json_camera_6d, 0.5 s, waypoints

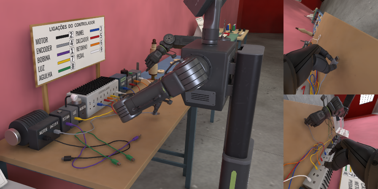R 37 -144 1722, -57 70 43, -30 31 -90, 14, tips 12 21 104, 13 58 105, 6 36 62, -8 34 55, -18 33 50. L 69 94 1610, -30 86 42, -31 33 -89, 3, tips 14 -29 104, 16 -51 106, 6 -38 52, -9 -35 47, -18 -35 43. Base. Camera 652, 2 -94 -33
{"right": {"position": [0.037, -0.144, 1.722], "rotation": [0.763, 0.645, -0.038, -0.305, 0.308, -0.901], "gripper": 0.014, "thumb": [0.012, 0.021, 0.104], "index": [0.013, 0.058, 0.105], "middle": [0.006, 0.036, 0.062], "ring": [-0.008, 0.034, 0.055], "little": [-0.018, 0.033, 0.050]}, "left": {"position": [0.069, 0.094, 1.610], "rotation": [0.904, 0.394, -0.167, -0.310, 0.333, -0.890], "gripper": 0.003, "thumb": [0.014, -0.029, 0.104], "index": [0.016, -0.051, 0.106], "middle": [0.006, -0.038, 0.052], "ring": [-0.009, -0.035, 0.047], "little": [-0.018, -0.035, 0.043]}, "base": [0.000, 0.000, 0.000]}

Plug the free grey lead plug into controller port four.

{"right": {"position": [0.037, -0.144, 1.722], "rotation": [0.763, 0.645, -0.037, -0.305, 0.309, -0.901], "gripper": 0.014, "thumb": [0.013, 0.021, 0.104], "index": [0.012, 0.057, 0.105], "middle": [0.006, 0.036, 0.062], "ring": [-0.008, 0.033, 0.055], "little": [-0.018, 0.033, 0.049]}, "left": {"position": [0.024, 0.114, 1.537], "rotation": [0.560, 0.537, -0.631, -0.810, 0.195, -0.553], "gripper": 0.000, "thumb": [0.017, -0.048, 0.097], "index": [0.017, -0.031, 0.097], "middle": [0.006, -0.038, 0.052], "ring": [-0.009, -0.035, 0.047], "little": [-0.018, -0.035, 0.043]}, "base": [0.000, 0.000, 0.000]}
